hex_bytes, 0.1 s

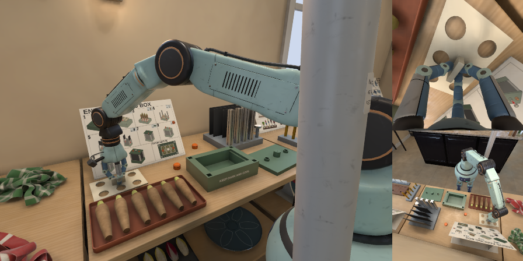R -304 426 637, 1 100 0, -57 0 82, 6, tips 0 -17 146, 5 5 145, -6 5 144. Base. Camera 449, 0 34 94, 100 0 0

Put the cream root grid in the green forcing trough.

7E37FD78180280081DF60800800800800800800800800800800800800
